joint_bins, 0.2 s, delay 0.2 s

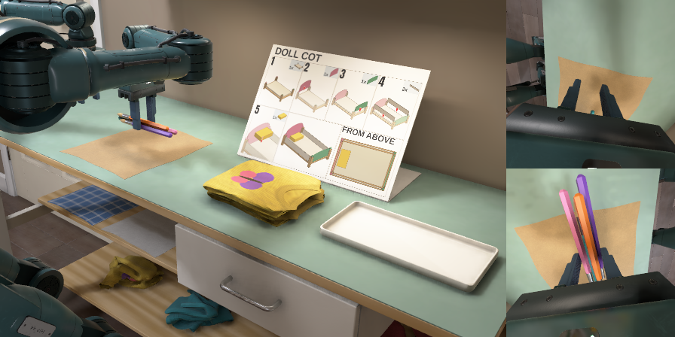R joints 87 13 -92 86 88 -87 -19, 459 3 93, -1 0 -100, -100 -5 1, 37. L joints 92 47 -91 111 91 -90 -26, 427 185 129, 0 0 -100, 100 0 0, 36. Torso joints 315. Base. Camera -377 -1046 568, 70 58 -41, 64 -77 1

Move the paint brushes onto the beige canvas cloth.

128 128 128 128 128 128 128 68 128 128 128 128 128 128 128 84 128 127 144 128
